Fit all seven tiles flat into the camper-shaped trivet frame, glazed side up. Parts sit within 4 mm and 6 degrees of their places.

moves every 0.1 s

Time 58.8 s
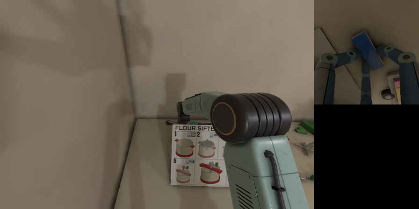C537 R536654359501600495576503565029t500480645i526514646m484507645e545540291

R500492500
R500486500t500502500i492496498
R500481500500499500500
R504473502502493500500
R508469505504486500500i492496497
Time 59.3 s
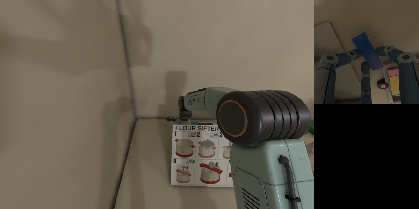C537 R538643360501600497571501571028t500480645i525514647m484507645e546536288

R514478509505478500500m506500499
R518490512507471500500
R520496514508467499500
R520497514509467498500m506500498
R521497514509467497500
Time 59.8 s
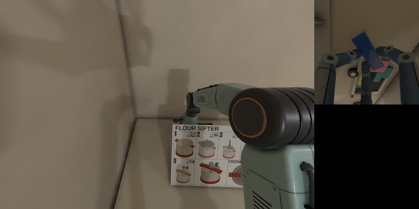C537 R547638367500599512522489597028t500480645i525514646m485507646e550533284

R521497514509467495500
R520498514508466494500
R520498514506466492500m506501498
R520498514504467491500
R521499515503467490500
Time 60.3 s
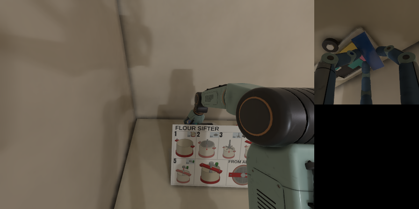C537 R559637375502597523459480589028t500480645i526514647m485507646e554533284

R521500515502467490500
R521500515500466490500
R520500515498467490500
R520501515497467491500
R520501516496467492500
